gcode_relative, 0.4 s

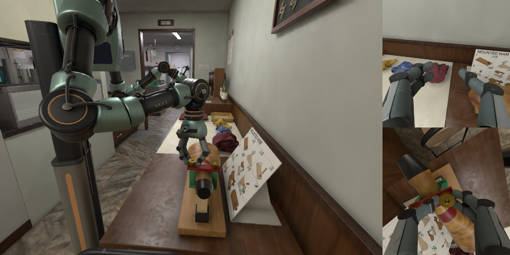R 339 -339 269, 0 0 -100, -68 73 0, 22, tips 0 -20 146, 12 19 146, -12 19 146. L 547 220 458, 84 -19 -51, -26 -96 -6, 48, tips 0 33 145, 12 -32 147, -12 -32 147. Base. Camera 165 -854 556, 29 91 -30, 95 -30 1

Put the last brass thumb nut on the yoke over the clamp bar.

T1 G91 G1 X-1.4 Y-0.1 Z0.1 A0.0 B0.0 C-47.3 S6.6
T1 M100 (thumb) 0.0 1.0 -0.3
T2 G91 G1 X0.0 Y0.0 Z0.0 A0.0 B0.0 C0.0 S48.6
